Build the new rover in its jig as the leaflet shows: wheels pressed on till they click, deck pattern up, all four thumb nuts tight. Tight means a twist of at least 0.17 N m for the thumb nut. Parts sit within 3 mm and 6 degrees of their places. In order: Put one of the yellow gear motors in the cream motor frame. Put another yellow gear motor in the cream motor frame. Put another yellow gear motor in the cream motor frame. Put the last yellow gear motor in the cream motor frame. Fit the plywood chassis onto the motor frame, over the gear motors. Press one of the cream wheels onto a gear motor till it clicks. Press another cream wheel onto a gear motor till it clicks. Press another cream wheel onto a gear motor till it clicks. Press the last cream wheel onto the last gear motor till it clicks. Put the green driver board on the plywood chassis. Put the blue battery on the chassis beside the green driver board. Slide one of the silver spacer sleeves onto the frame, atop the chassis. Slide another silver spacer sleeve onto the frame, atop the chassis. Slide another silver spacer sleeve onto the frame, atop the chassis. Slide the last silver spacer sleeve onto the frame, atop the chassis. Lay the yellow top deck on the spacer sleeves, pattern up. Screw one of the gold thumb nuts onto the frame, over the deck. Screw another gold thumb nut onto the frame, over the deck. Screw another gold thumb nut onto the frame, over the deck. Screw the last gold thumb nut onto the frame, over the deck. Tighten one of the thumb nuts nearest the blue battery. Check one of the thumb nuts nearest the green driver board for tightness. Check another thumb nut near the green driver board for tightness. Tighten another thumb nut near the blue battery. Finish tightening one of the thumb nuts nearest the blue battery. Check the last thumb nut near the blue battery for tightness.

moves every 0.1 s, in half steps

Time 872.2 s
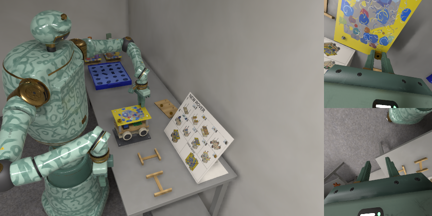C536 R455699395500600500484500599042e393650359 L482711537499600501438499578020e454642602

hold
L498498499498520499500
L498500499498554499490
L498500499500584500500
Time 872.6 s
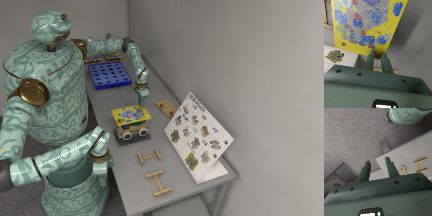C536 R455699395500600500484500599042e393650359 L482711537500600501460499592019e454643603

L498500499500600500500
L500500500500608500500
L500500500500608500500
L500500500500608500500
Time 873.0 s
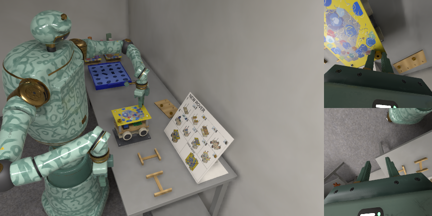C536 R455699395500600500484500599042e393650359 L482711537500600501536499593019e453646603

L498500499500610500500
L498500499500610500500
L498500499500610500500
L498500499500610500500
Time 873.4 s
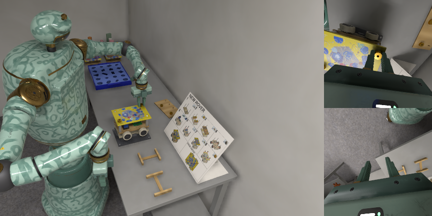C536 R455699395500600500484500599042e393650359 L482711537500600501593500538019e453649603

L498500499500610500500
L498500499500610500500
L498500499500608500500
L498500499500608500500
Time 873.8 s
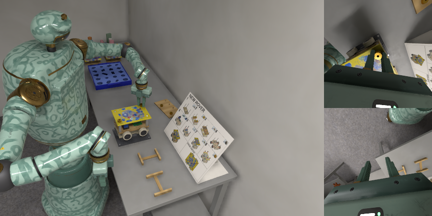C536 R455699395500600500484500599042e393650359 L482711537500600501591501459019e452652603

L498500499500610500500
L498500499500610500500e495522498
L498500499500610500500
L498500499500610500500
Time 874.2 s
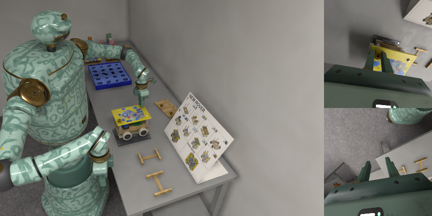C536 R455699395500600500484500599042e393650359 L482711537500600501533501406019e451656602

L498500499500608500500
L498500499500608500500
L497500501500610500500
L497500501500610500500
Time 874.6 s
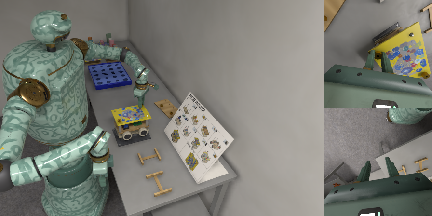C536 R455699395500600500484500599042e393650359 L482711537500600501464500407019e450659602

L497500501500608500500
L498500499500610500500
L500500500500610500500
L500500500500604500500e494522495
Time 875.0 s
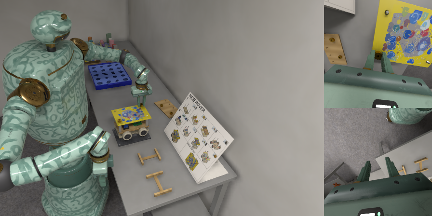C536 R455699395500600500484500599042e393650359 L482711537499600501404500471019e449663601

L500500500500596500500
L500500500500570500500
L500500500500534500500
hold
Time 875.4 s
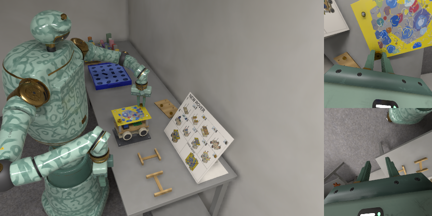C536 R455699395500600500484500599042e393650359 L482711537499600501401499511019e448666600

hold
L500500500500500500511
hold
hold
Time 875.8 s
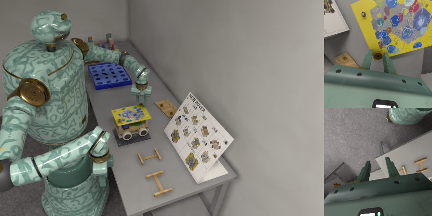C536 R455699395500600500484500599042e393650359 L482711537499600501401499512030e448666600

hold
L497500501500494500500
L497500501500464500500
L500498500500430500500
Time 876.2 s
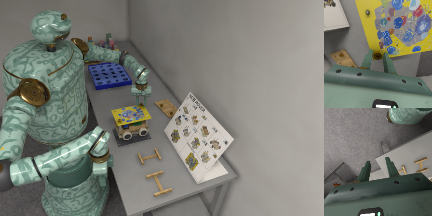C536 R455699395500600500484500599042e393650359 L481711537499600501400499494030e449665601

L500498500498406499500
L500498500500396500500
L499498502500392500500e503488503
L500498500500392500500
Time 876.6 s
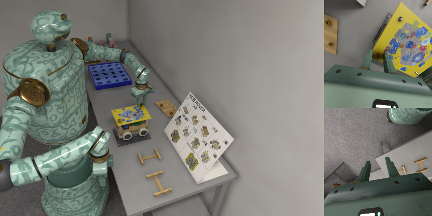C536 R455699395500600500484500599042e393650359 L482711537500600500432500427030e450662601

L498500499500390500500
L500500500500390500500
L500500500500392500500
L499498502500390500500
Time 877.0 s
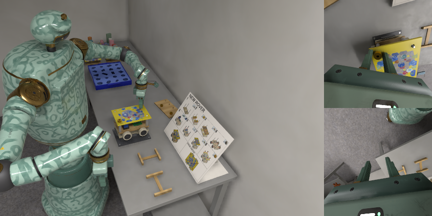C536 R455699395500600500484500599042e393650359 L482711537500600501506501400030e450658602

L499498502500390500500
L498498499500390500500
L500498500500390500500
L500500500500390500500
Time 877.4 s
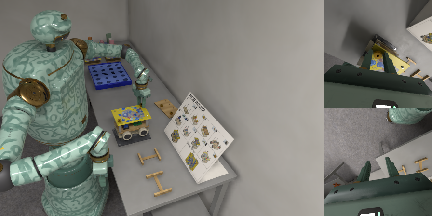C536 R455699395500600500484500599042e393650359 L482711537500600501570500428030e451654603

L500500500500390500500
L498498499500390500500
L498498499500392500500
L498500499500390500500
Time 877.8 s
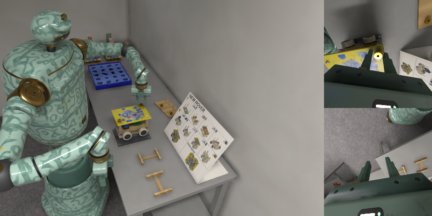C536 R455699395500600500484500599042e393650359 L482711537500600501599500511030e452651603

L500500500500392500500e502492501
L499500502500390500500
L499498502498390499500
L498498499498392499500
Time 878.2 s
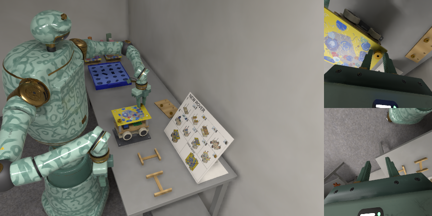C536 R455699395500600500484500599042e393650359 L482711538500600501561499579030e453648603

L498500499499392502500
L500498500499390502500
L500498500500390500500
L498500499500392500500
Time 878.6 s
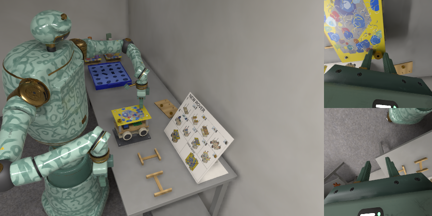C536 R455699395500600500484500599042e393650359 L482711537499600501494499600030e454645603

L498500499500400500500
L500498500500414500500
L500498500500448500500
L498500499498482499500
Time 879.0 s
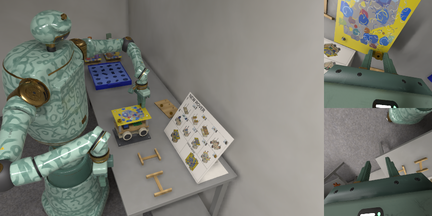C536 R455699395500600500484500599042e393650359 L482711537499600501439499579030e454642602

L497500501
L499498502500500500482
hold
hold
hold
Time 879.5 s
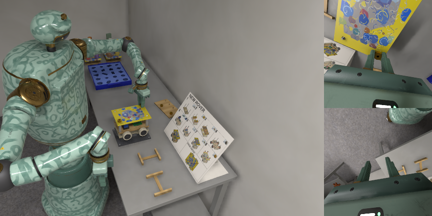C536 R455699395500600500484500599042e393650359 L482711537500600500438499578020e454642603

L500500500500506500500
L500500500500536500490
L500500500500570500500
L500500500500594500500
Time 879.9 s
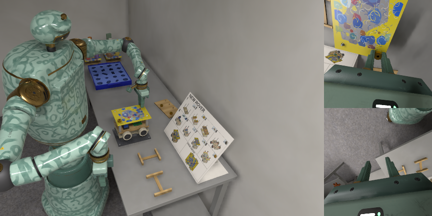C536 R455699395500600500484500599042e393650359 L482711537500600500460499592019e454643603

L500500500500604500500
L500500500500610500500
L500500500501608498500
L500500500501608498500
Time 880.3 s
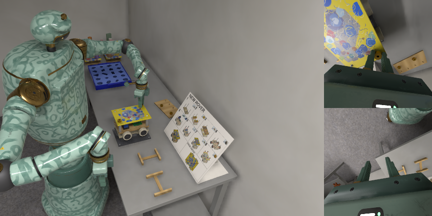C536 R455699395500600500484500599042e393650359 L482711537499600501537500593019e453646603

L500500500500610500500
L500500500500610500500
L500500500501610498500
L499500497501610498500e496522498
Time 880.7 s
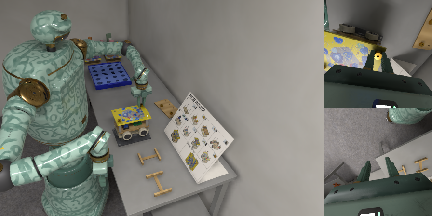C536 R455699395500600500484500599042e393650359 L482711538500600501589500546019e453649603

L499500497501608498500
L498500499500610500500
L498500499500610500500
L498500499501612498500
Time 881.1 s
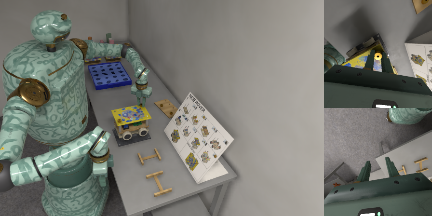C536 R455699395500600500484500599042e393650359 L482711537500600501591501460019e452653603

L498500499501612498500
L498500499500608500500
L498500499500608500500
L498500499500610500500
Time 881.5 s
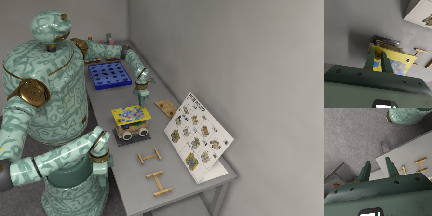C536 R455699395500600500484500599042e393650359 L482711537500600501534501406019e451656602

L497500501500610500500
L497500501500608500500
L497500501500610500500
L497500501500610500500e494524495
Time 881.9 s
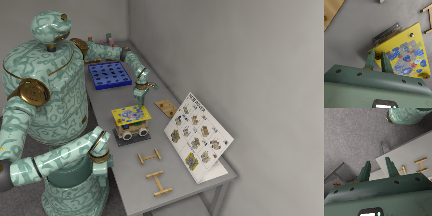C536 R455699395500600500484500599042e393650359 L482711537500600500455500411019e450659602

L497500501500610500500
L497500501500608500500
L499500502500608500500
L499500502501600498500
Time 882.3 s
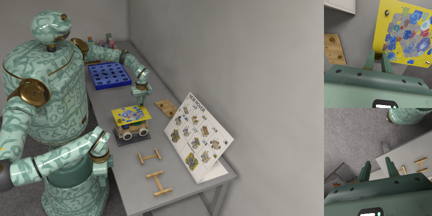C536 R455699395500600500484500599042e393650359 L482711537499600500404500471019e449664601

L499500502501586498500
L499500502500554500500
hold
hold
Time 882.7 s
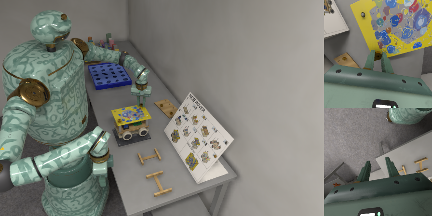C536 R455699395500600500484500599042e393650359 L482711537500600500401499512019e448666601

hold
L499500502500498500511
hold
hold
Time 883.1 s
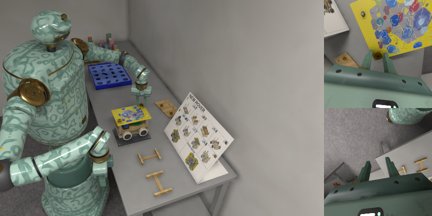C536 R455699395500600500484500599042e393650359 L482711537500600500401499512030e448666601

hold
L501500498500480500500
L501500498500446500500
L500498500500418500500
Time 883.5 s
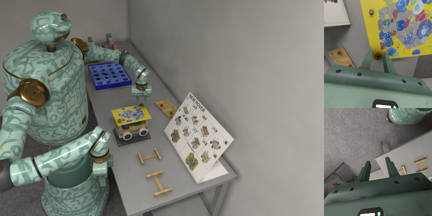C536 R455699395500600500484500599042e393650359 L482711537499600500401500486030e449665601

L499498502500402500500
L498498499500392500500
L498498499500390500500e503488503
L498500499500390500500
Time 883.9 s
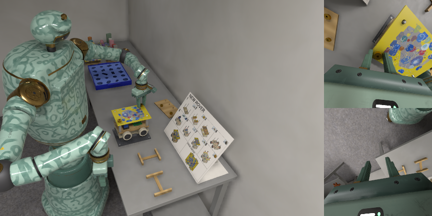C536 R455699395500600500484500599042e393650359 L482711537500600500440500420030e450661602

L500500500500390500500
L500498500500390500500
L500498500500390500500
L500500500500390500500
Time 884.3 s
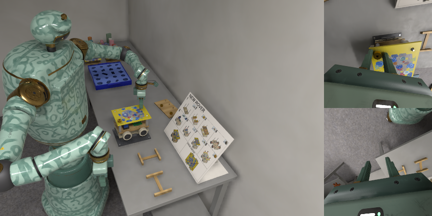C536 R455699395500600500484500599042e393650359 L482711537500600501506501400030e451658602

L499500502500390500500
L499498502500392500500
L498498499500390500500
L498498499500390500500
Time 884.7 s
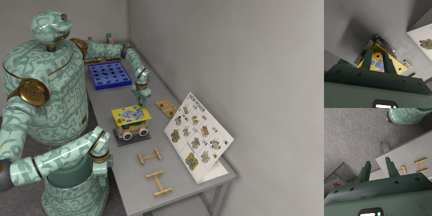C536 R455699395500600500484500599042e393650359 L482711537500600501583500444030e452654603

L498498499500392500500
L500500500500392500500
L500500500500392500500
L500500500500390500500e502492501
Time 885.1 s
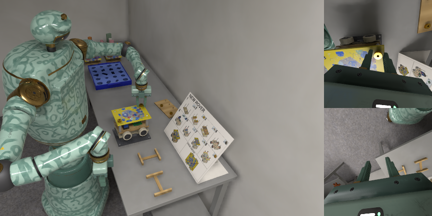C536 R455699395500600500484500599042e393650359 L482711537500600501598500521030e453650603

L500498500500390500500
L497498501500390500500
L497498501498392499500
L498500499498390499500
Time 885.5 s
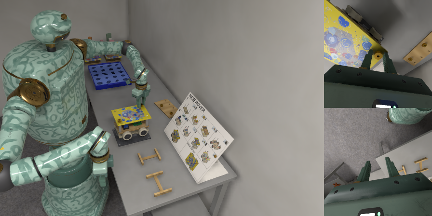C536 R455699395500600500484500599042e393650359 L482711537500600501552499585030e453648603

L500500500500390500500
L500500500499390502500
L500498500498392499500
L500498500500396500500
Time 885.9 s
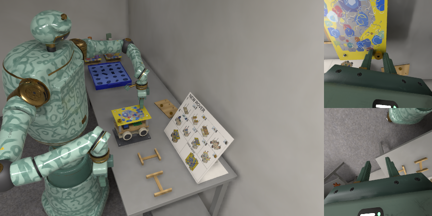C536 R455699395500600500484500599042e393650359 L482711537500600501475499597030e454645603

L498498499500404500500
L498500499500428500500
L500498500498464499500
L499500502
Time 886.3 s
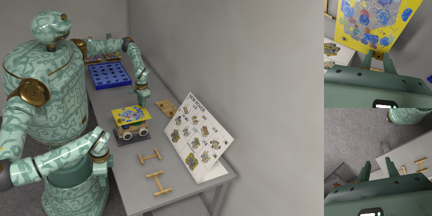C536 R455699395500600500484500599042e393650359 L482711537500600501438499578030e454643602

hold
L498500499500502500482
hold
hold
hold
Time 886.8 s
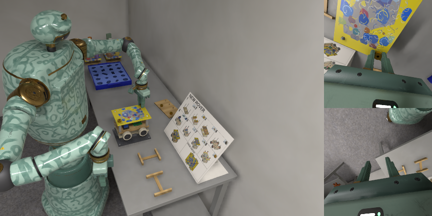C536 R455699395500600500484500599042e393650359 L482711537500600500438500578020e454643603

L498498499500520500500
L498498499500554500490
L498498499500584500500
L500498500500600500500
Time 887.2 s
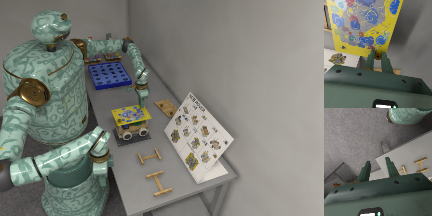C536 R455699395500600500484500599042e393650359 L482711537500600500468500595019e454644603

L500498500502608501500
L500498500502610501500
L498500499500610500500
L497500501501610498500
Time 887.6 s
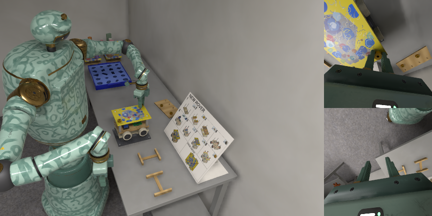C536 R455699395500600500484500599042e393650359 L482711537499600500546500589019e453647603

L497498501501610498500
L498500499500610500500
L498500499500610500500
L498500499501610498500
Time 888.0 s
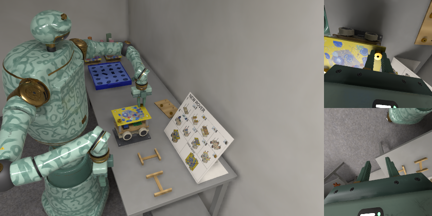C536 R455699395500600500484500599042e393650359 L482711537500600500596500528019e453650603

L498500499501610498500e496520498
L498500499501610498500
L498500499501608498500
L498500499500612500500
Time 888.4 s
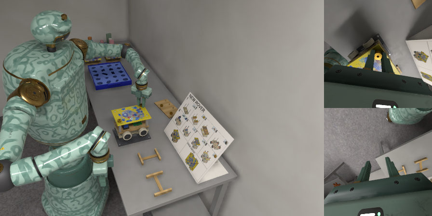C536 R455699395500600500484500599042e393650359 L482712537500600501587501451019e452653603

L498500499500612500500
L498500499500608500500
L498500499500608500500
L498500499500610500500
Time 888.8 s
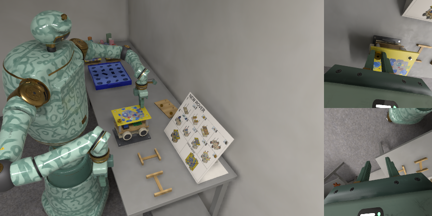C536 R455699395500600500484500599042e393650359 L482712537500600501524501403019e451657602

L498500499500610500500
L498500499500610500500e493522497
L497500501500608500500
L497500501500610500500
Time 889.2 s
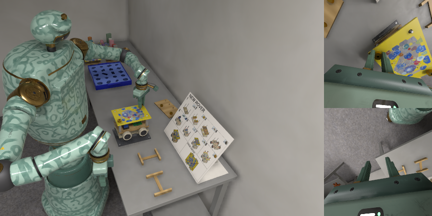C536 R455699395500600500484500599042e393650359 L482712537500600500446500416019e450661602

L498500499500608500500
L498500499500610500500
L500500500500606500500
L499500502500596500500
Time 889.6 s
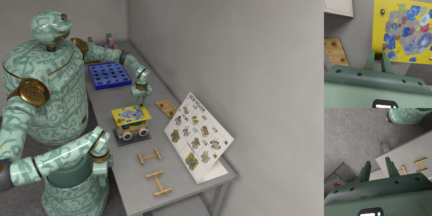C536 R455699395500600500484500599042e393650359 L482712537499600501402500479019e449664601

L499500502500570500500
L500500500500534500500
hold
hold
